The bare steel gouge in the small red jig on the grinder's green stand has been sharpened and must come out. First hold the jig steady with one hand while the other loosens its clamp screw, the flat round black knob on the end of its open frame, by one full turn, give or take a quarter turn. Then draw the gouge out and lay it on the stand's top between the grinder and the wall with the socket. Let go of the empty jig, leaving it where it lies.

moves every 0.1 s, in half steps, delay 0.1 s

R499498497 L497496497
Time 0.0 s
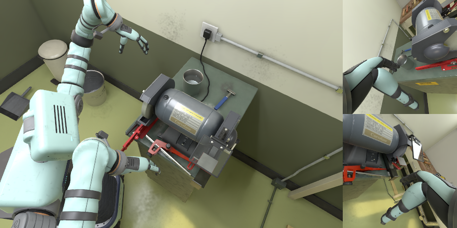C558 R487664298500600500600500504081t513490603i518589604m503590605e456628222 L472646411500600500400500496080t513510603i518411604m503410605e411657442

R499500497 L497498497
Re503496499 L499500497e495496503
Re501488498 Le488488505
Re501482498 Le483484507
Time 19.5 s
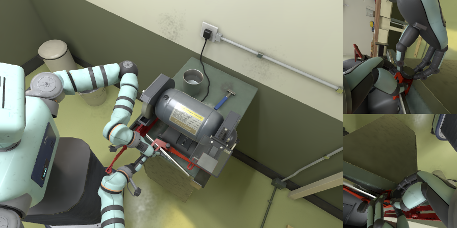C558 R487710327568492573486596524022t513522604i519556606m503556605e471663226 L493709334531586540422499562010t513471602i517450603m504447604e463668405

R497498501493502496500t500499500i500502500m500502500
Rt500498500i500502500m500503500
Rt500494500i500506500m500506500
Rt500492500i499506500m500506500
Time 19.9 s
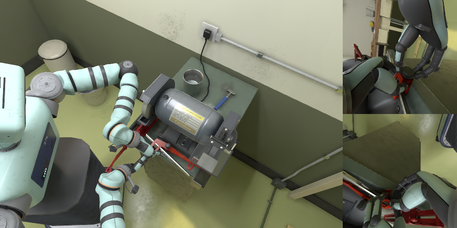C558 R487710327568492573488597521027t513520604i519558606m503559605e472663227 L493709334531586540422499562010t513471602i517451603m504447604e463668405

Rt500495500
Rt500498500
R498498493t500499500i500503500m500503500
R493500477t500499500
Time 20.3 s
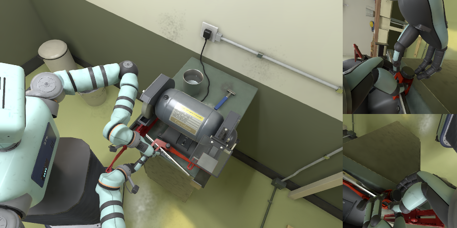C558 R487710327568492573488597521038t513514604i518564606m503564605e471663227 L493709334531586540422499562010t513471602i517450603m504447604e463668405

R496498463495504503500t500503500i500497500m500499500
R504496455488512504500t500509499i500493499m500496500
R513494460483516507500t500501500i500499500m500499500 L497502501499502502500
R521490475480520510500t500508499i500495499m500497500 L498500499499504502500
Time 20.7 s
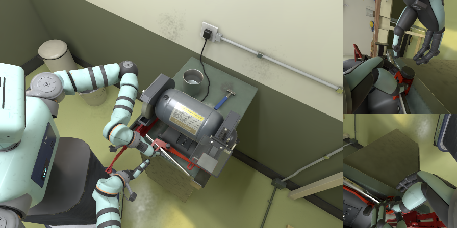C558 R488710318574500568486598515031t513519604i518561605m503563605e470657222 L493709334531586540422499563010t513471602i517451603m504447604e463668405

R528488486478520509500t500498500i500502500m500499500 L498498499501508503500
R528490491480518508500m500499500 L497498497502512501500
R528492491485516508500t500499500i500501500 L495498496500514500500
R530496491488512504500t500504500i500496500m500499500 L496498494499514502500
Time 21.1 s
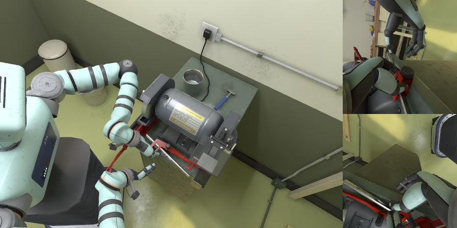C558 R495709315582514556481598503032t513518604i518562605m503562605e471647228 L493709333534586538427499569009t513471602i517450603m504447604e462669407

R529498495492508504500t500501500i500499500 L496498494499514502500
R525500496t500505500i500497500m500497500 L496498494500516500500t501484495i500510498m499509496
R518500497t500498500i500501500m500499500 L496498494500516500500t501483494i500510497
R507498498 L496498494500514500500t501482493i500511496
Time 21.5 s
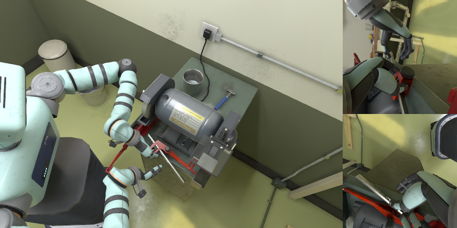C558 R501710314583518553479598500026t513521604i518559605m503560605e472645229 L492709332538586534436498577010t513472603i517450603m503448604e461669409

L496498494500514500500
L496498494499510502500
L497498497499506502500
hold
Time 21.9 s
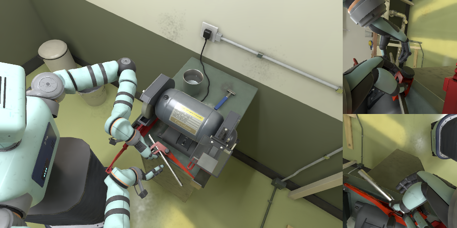C558 R501709314583518553479598500029t513518604i518560605m503560605e472645229 L492709331540586531441498581010t513471603i517450603m503448604e460669410

hold
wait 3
R499498497
hold
hold
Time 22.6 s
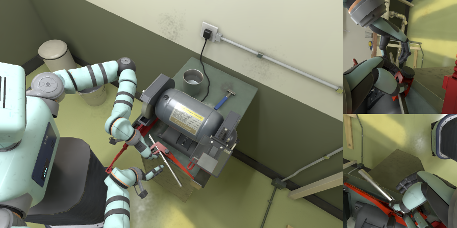C558 R501710313583518553479598500030t513518604i518560605m503560605e471645229 L492709331540586531442498581010t513471602i517450603m503448604e460669411

hold
R504498506t500501500
R511500510500498500500t501505500i500497500m500498500
R513502511502498501500t500501500i500499500m500499500
R513502513504498501500t500505499i500496499m500498499
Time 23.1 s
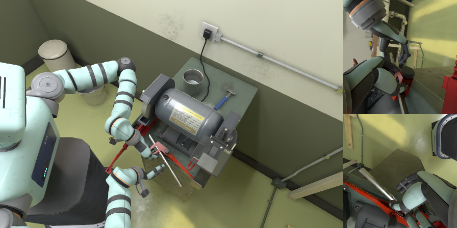C558 R503710315583518553479598500027t513520604i518559605m503560605e472646230 L492709331540586531442498581010t513471602i517450603m503448604e460669411

R511500510t500498500i500501500m500501500
R508500507502498501500m500501500
R506500506t500497501
R504500506500498500500
